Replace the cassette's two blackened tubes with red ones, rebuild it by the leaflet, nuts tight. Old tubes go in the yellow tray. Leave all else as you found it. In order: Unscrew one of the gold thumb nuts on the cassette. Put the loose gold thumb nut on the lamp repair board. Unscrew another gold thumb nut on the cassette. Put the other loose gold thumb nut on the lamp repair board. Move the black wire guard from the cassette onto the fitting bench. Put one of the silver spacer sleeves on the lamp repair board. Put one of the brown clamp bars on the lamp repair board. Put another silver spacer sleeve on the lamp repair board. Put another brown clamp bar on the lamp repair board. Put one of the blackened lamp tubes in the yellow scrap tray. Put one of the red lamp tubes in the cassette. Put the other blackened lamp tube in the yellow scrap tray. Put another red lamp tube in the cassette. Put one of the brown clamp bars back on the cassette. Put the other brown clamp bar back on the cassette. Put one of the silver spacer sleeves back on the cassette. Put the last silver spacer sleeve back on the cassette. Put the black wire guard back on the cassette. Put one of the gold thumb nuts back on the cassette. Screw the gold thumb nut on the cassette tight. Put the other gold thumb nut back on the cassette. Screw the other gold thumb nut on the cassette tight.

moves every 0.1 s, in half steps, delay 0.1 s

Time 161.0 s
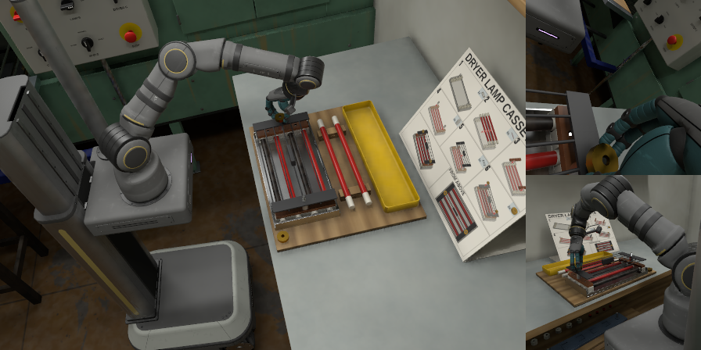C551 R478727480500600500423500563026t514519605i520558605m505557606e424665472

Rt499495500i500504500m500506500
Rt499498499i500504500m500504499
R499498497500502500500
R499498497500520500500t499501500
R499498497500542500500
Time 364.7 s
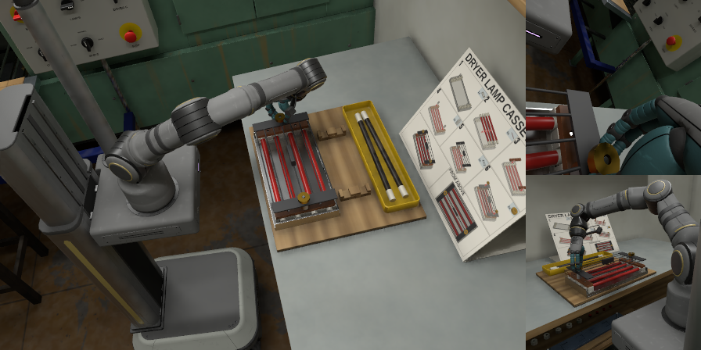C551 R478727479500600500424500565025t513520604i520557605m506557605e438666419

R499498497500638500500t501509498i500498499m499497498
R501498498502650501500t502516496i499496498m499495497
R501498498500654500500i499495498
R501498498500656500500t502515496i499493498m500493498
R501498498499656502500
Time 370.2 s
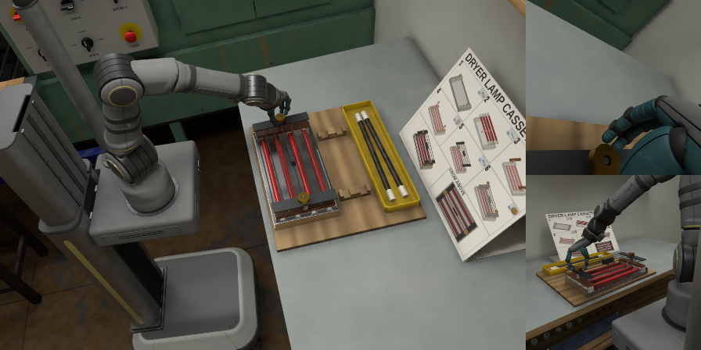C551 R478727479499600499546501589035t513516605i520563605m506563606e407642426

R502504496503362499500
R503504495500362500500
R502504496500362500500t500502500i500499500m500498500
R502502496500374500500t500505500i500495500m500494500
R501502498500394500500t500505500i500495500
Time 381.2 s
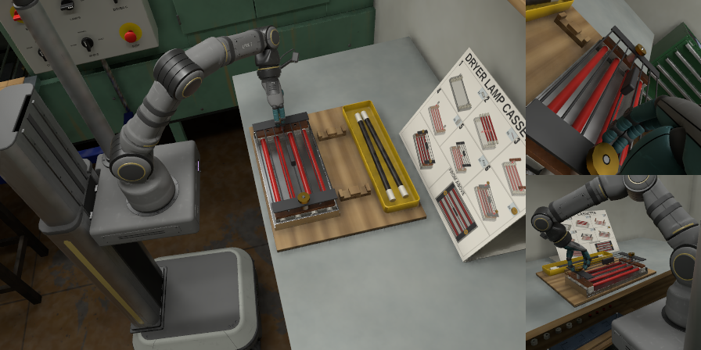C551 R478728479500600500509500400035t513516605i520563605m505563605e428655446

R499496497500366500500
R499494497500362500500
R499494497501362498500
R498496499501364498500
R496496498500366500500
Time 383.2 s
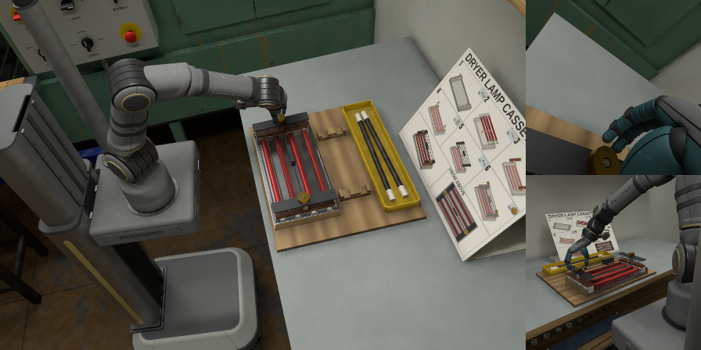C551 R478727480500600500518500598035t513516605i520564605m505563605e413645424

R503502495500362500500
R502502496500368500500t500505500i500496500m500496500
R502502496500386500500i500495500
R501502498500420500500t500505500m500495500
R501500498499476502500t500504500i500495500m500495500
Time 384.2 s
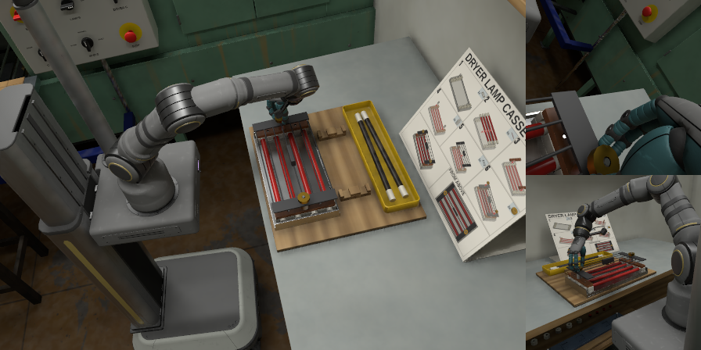C551 R478727479500600500448500585025t512520605i520556606m505558605e430656421

R501500498500654500500t501516496
R501500498500652500500t501516496i499493498
R502498496500642500500m499493498
R500498496500630500500
R501496494500612500500
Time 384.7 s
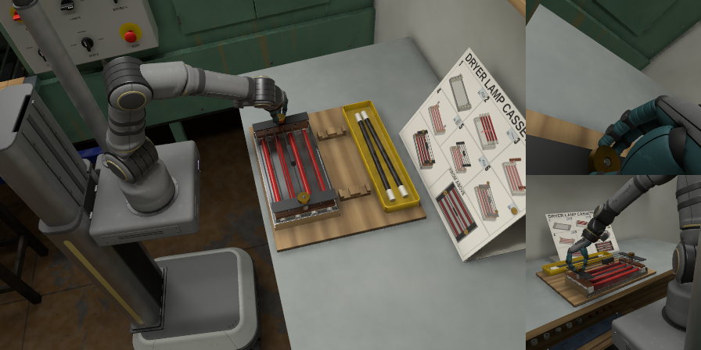C551 R478727480500600500545500589022t512522604i520555605m505557605e407642428

R500496496500592500500
R502496496500576500500i499492498m500490497
R501496498500568500500
R501496498500564500500
R499498497498568499500
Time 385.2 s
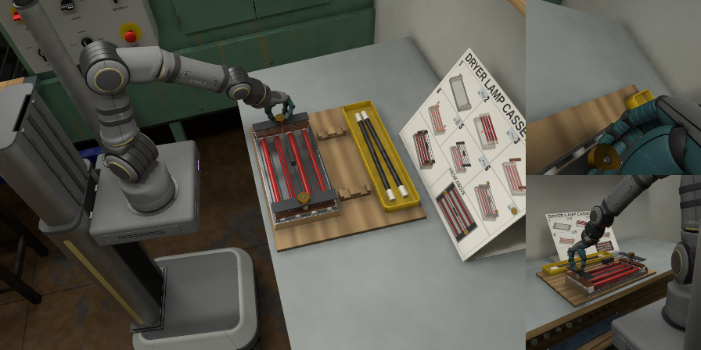C551 R478727479499600500590501544021t513524604i521557605m505558606e395639437

R501498498498574499500
R502498496496580498500
R502498496496590498500
R502498496496610498500
R502500496496630498500
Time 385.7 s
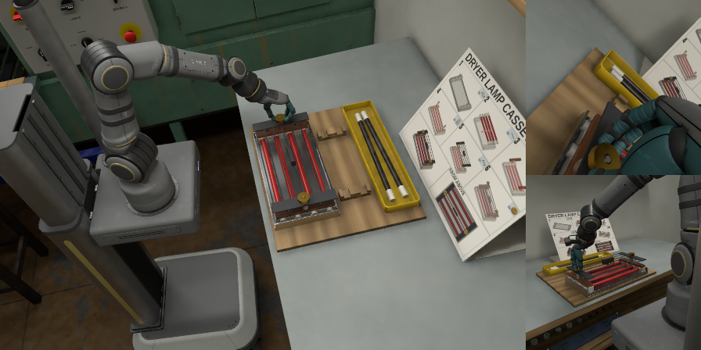C551 R478727480498600501600502496021t513524604i521557606m505559606e398639438

R502500496496644498500
R502502496496652498500e629558532
R500502496496654500500
R500502496496648500500
R497502496495628502500
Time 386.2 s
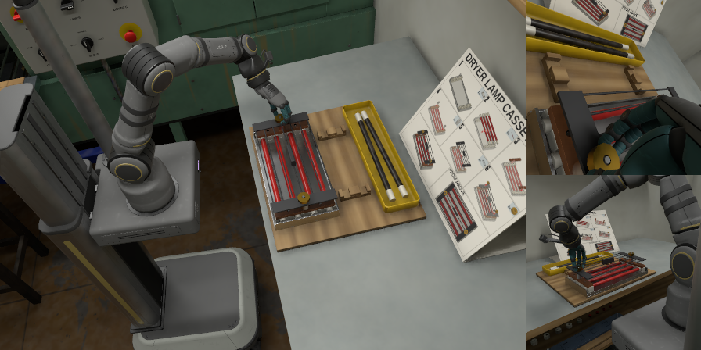C551 R478727480500600502557502418021t514523605i521556605m505558606e419647441

R497500496496598503500t499509498i499495499m500494498
R497500496497562501500t500502500i500499500m500499500
R496500498497534501500t500499500i500501500m500501500
R498500499i500502500m500502500
Rt500499500i500502500m500502500
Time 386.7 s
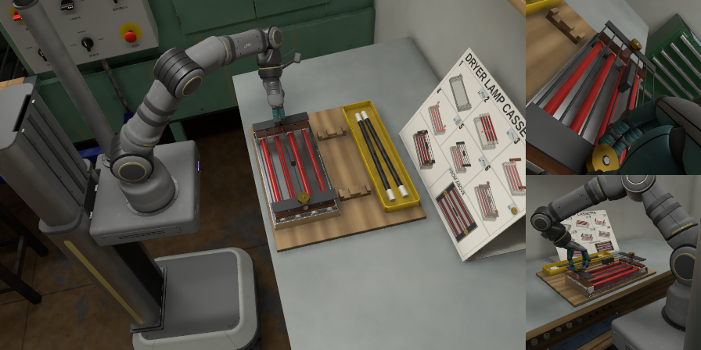C551 R478727479500600501496501400024t514520605i521556606m506558606e429656448

Rt499498500i500502500m500503500
Rt499494500i499506500m500505500
Rt499495499
Rt499497500i499503500
hold
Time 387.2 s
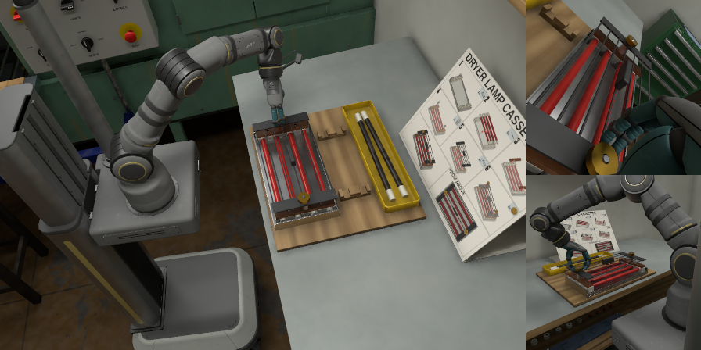C551 R478728480500600500494500400036t513515605i520563606m506563606e430656448

R501498498502486501500e498496490
R501500498502462501500t500501500m500499500
R499500497502430501500
R499500497501400498500
R499498497501378498500
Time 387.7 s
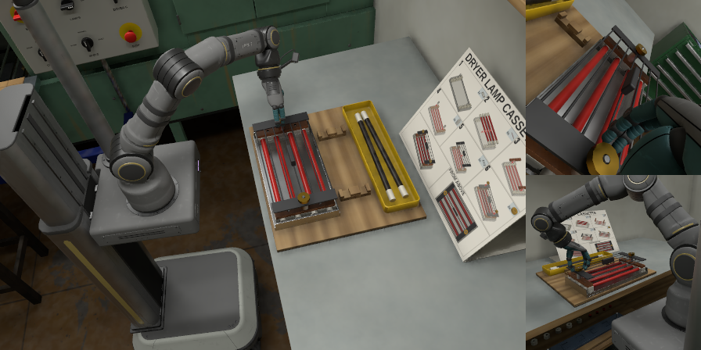C551 R478728480500600501509501400036t513515605i520564606m506563606e428655446

R499496497501366498500
R499494497500362500500e397442456
R499494497500362500500
R499494497498364499500
R497496496500368500500
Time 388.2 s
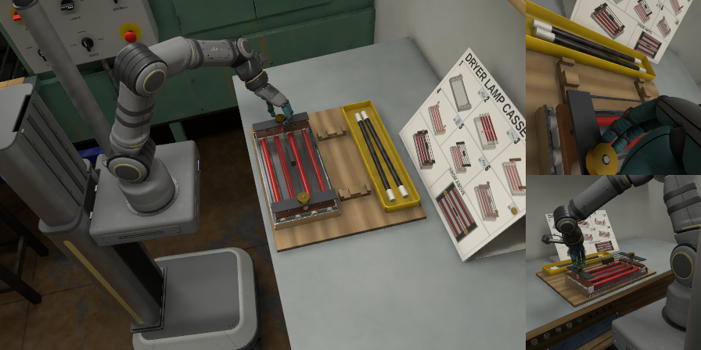C551 R478727479499600501582501442035t513515605i520564606m506563606e411643438

R498496499501378498500
R501496498503398499500
R505496498504416497500
R505496498502430496500
R505496498502434496500
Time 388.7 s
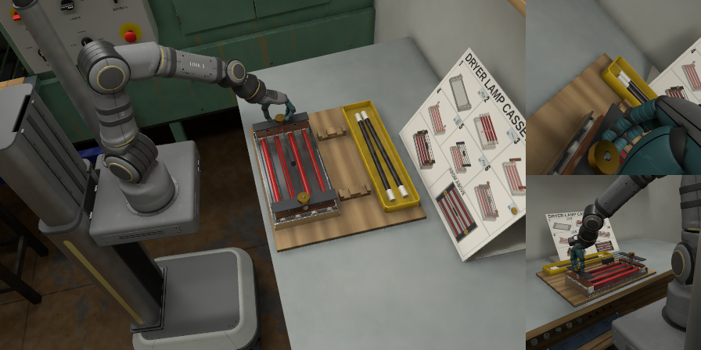C551 R477727479498600500599502517035t513515605i520564606m506563606e395639438

R505498498501434498500
R505498498501432498500
R504500500501430498500
R504500500503424499500
R504500502503406499500
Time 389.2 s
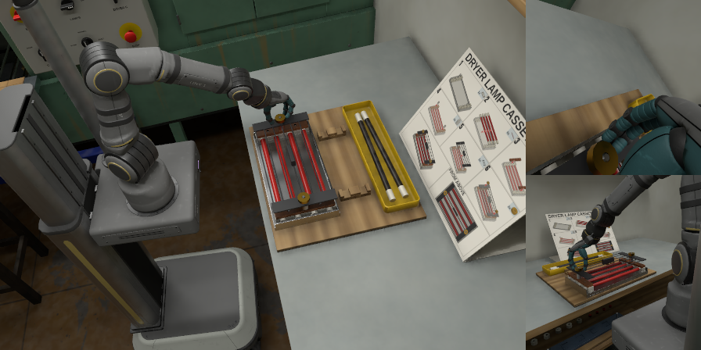C551 R478727479499600499582501558035t513515605i520564606m506563606e396639436

R502502501503386499500
R502502501503370499500
R503502499503362499500
R504502497503360499500
R502502496503360499500
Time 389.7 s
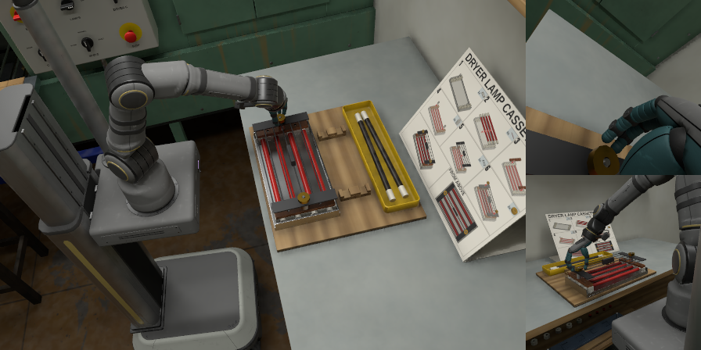C551 R478727480500600500512500599035t513515605i520564606m506563606e417646424

R503502495500362500500
R502502496500366500500t500504500i500495500m500495500
R502502496500382500500t500506500i500494500m500494500
R501502498500412500500t500506500i500493500m500494500
R499500497499466502500t500506499i500493499m500494499
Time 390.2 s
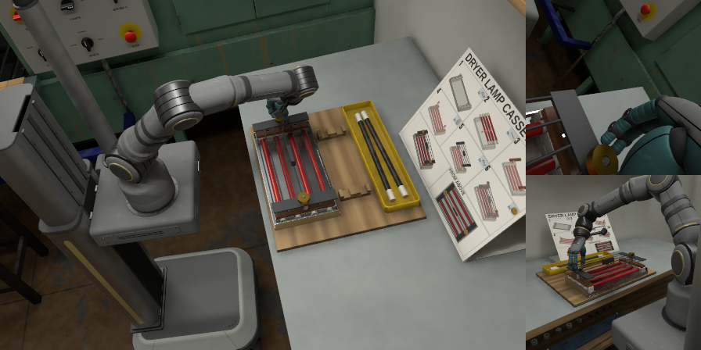C551 R478727479500600501435499576028t513518605i520560606m506559606e433658423

R498500499497522501500t500501499i500497499m500498499
R498500499497578501500t500507498i500497499m500496498
R499498497498618499500t500513497i499495499m500494498
R499498497500642500500t501517495i499493498m499492497
R501498498500652500500t502516496
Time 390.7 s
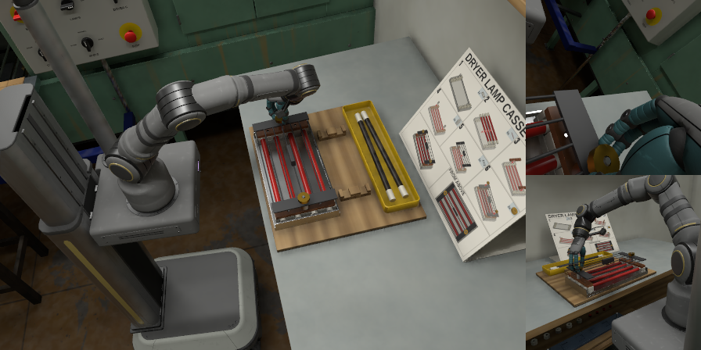C551 R478728479500600500445500584023t512521604i520556605m506557605e431656423

R501498498502654501500
R501498498500652500500m500492497
R500498496500640500500
R500496496500630500500
R500496496500614500500
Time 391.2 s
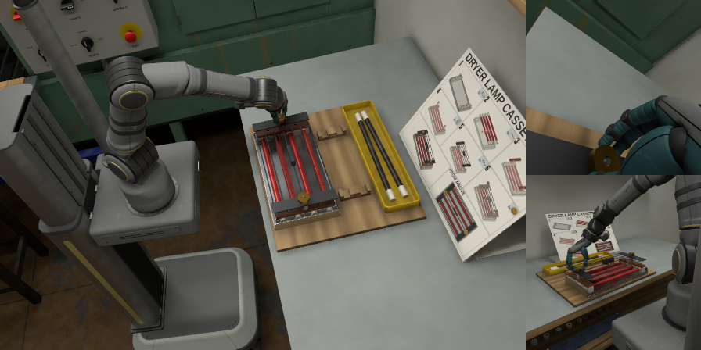C551 R478728480499600500542500591021t512522604i520555605m505556605e407642429

R500496496500596500500
R499494497500578500500
R501494498500568500500
R501494498500564500500i498491498m499489497
R500496500498566499500
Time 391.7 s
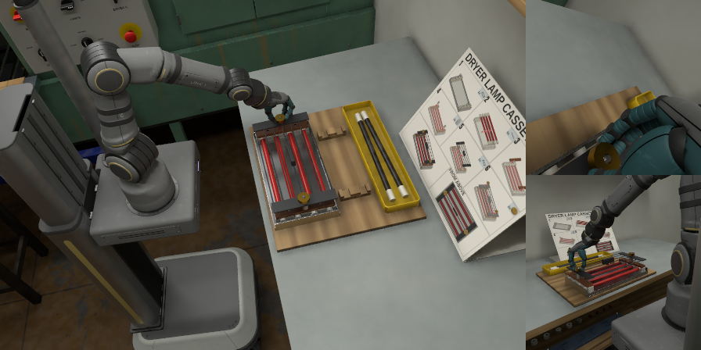C551 R478728479499600500590501543021t513524604i521557605m506558606e395639437

R501496498498572499500
R501496498496578498500
R502498496497586496500
R502498496497604496500
R502498496497624496500e596524503
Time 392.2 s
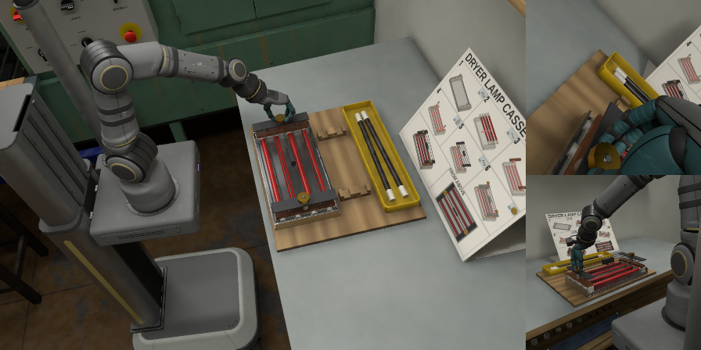C551 R478728480498600501600502500021t514524604i520557606m505558606e397639438

R502500496496642498500
R502500496496650498500
R502500496496654500500
R499500497496652500500
R499500497497634501500
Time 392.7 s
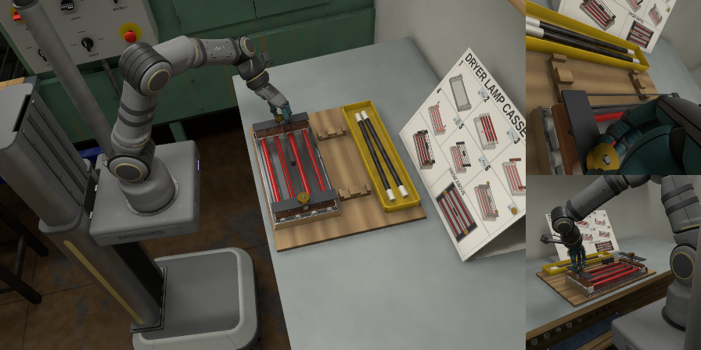C551 R478728479500600502562501421021t514522605i520556605m505556606e417646441

R498500499497608501500t499512497i499494499m500494498
R498500499497572501500t500505499i500498499m500498499e542540520
R498498499499540502500t500499500i500501500m500501500
R499498497499518502500i500501500m500501500
R499498497t500498500i500502500m500502500
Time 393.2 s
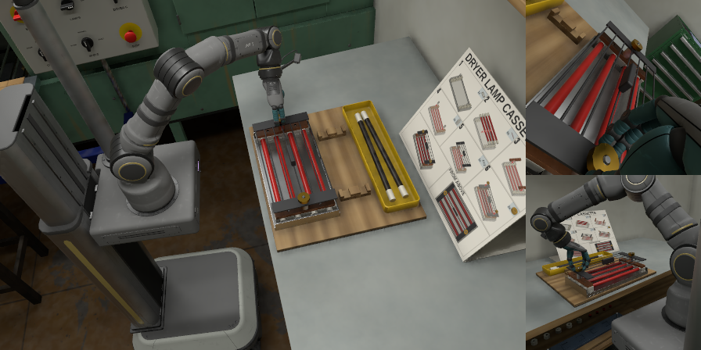C551 R478728479500600500497500400023t514521605i521557605m505557606e430656448

R499500497500502500500t500498500i500502500m500502500
Rt500495500i499505500m500505500
Rt499495500i499505500m500505500
Rt499497500
R501498498500498500500
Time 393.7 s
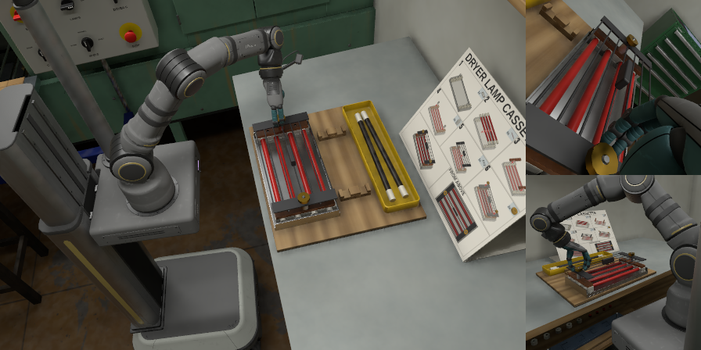C551 R478728479500600500494500400033t514516605i520562606m505562606e430657448

R501498498500478500500t499500500
R501498498500454500500
R501498498501420498500m501500499
R499498497501392498500
R498498499500374500500
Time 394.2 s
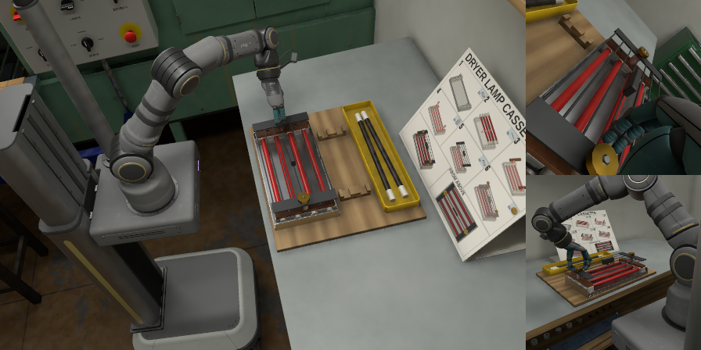C551 R478728479500600500513500401036t513515605i520563606m505564606e427654447

R498496499500364500500e408440452
R498494499500362500500
R499494497500362500500
R499496497500364500500
R496496498500368500500
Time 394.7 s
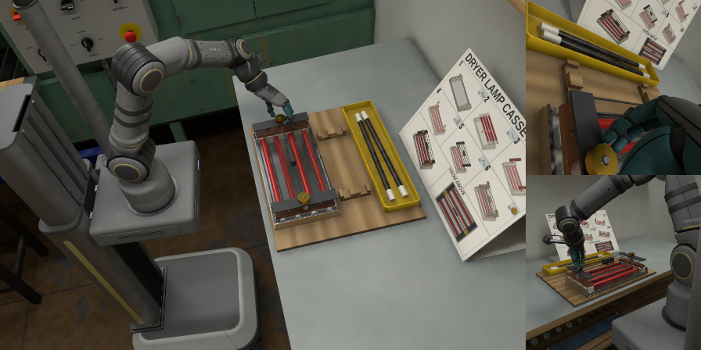C551 R478727479500600501585501447036t513515605i520563606m506564605e410643438

R499496497503384499500
R502494496504404497500
R505494498504422497500
R507496499502432496500
R507498499501434498500
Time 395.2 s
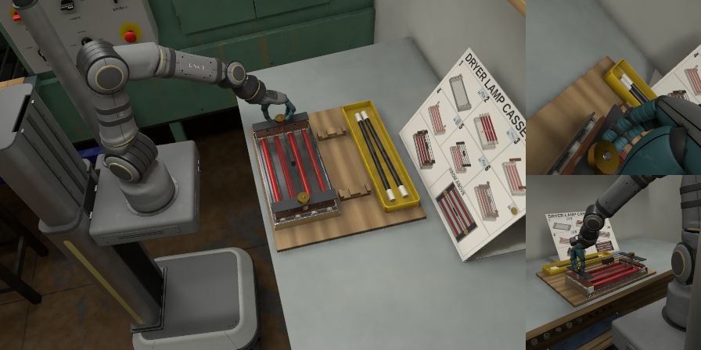C551 R477727479498600500598502520036t513515605i520564606m506564605e394639438

R506500496501434498500
R505500498501432498500
R504500500501430498500
R504500502503420499500
R502500501503400499500
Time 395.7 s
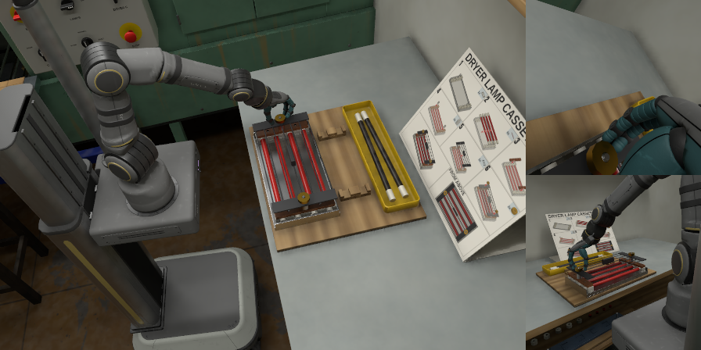C551 R478727479499600499580501560036t513515605i520564606m506564605e397639436

R502500501503380499500
R503500499503366499500
R503502499503362499500
R502502496503360499500
R502504496503362499500
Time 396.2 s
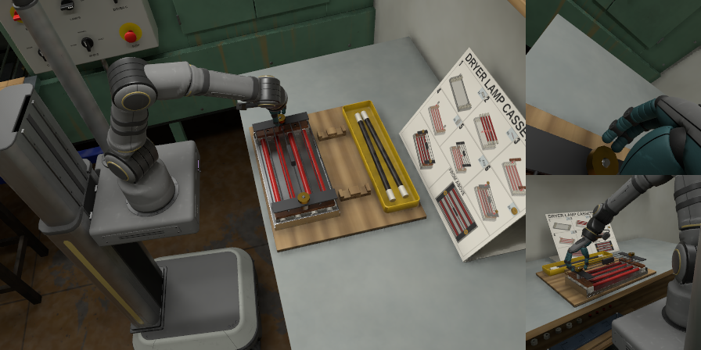C551 R478727480500600500516500599036t513515605i520564606m506564605e413644426

R502502496500362500500
R502502496500370500500t500506500i500494500m500495500
R502502496498388499500
R502502496500416500500t500506500i500494500m500495500
R501500498499450502500t500505500i500494500m500495500
